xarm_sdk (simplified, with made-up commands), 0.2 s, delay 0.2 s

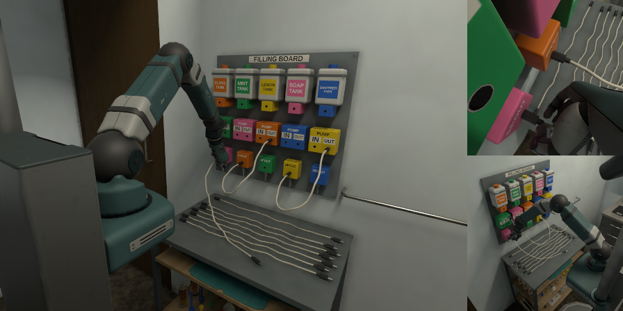R 691 187 219, 41 64 -65, 0 -71 -70, 6, tips 18 32 107, 18 62 108, 7 43 74. Base. Camera -251 -489 591, 82 50 -28, 53 -85 3
arm.set_servo_cartesian([691.3, 187.0, 218.7, -132.7, -16.9, -17.4])
arm.set_gripper_position(56)
arm.move_thumb(18.4, 31.7, 106.6)
arm.move_index(18.0, 62.5, 108.2)
arm.move_middle(6.5, 43.5, 74.1)
base.move(0.0, 0.0, 0.0)

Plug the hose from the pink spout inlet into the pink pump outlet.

arm.set_servo_cartesian([649.8, 174.7, 252.8, -133.2, -17.8, -15.6])
arm.set_gripper_position(50)
arm.move_thumb(17.3, 32.2, 106.4)
arm.move_index(18.1, 62.0, 108.2)
arm.move_middle(6.5, 43.6, 74.5)
base.move(0.1, 0.0, 0.0)
